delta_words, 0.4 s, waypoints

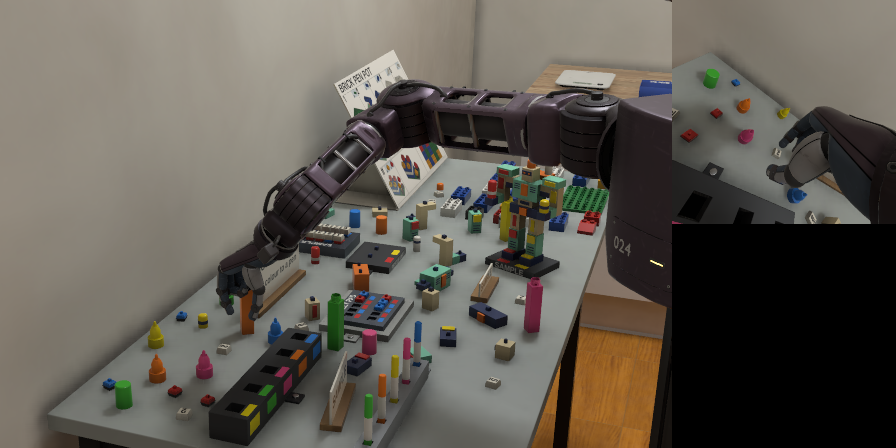R -133 638 1363, 0 100 0, -88 0 48, 15, tips 12 20 104, 13 59 106, 6 36 62, -8 34 55, -18 32 50. Base. Camera 1519, 0 35 94, 100 -1 0

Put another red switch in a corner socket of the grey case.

R left 88 down 55 near 69 cw 3 open 1t500500500i500500500m500500500l500500500 B500500500
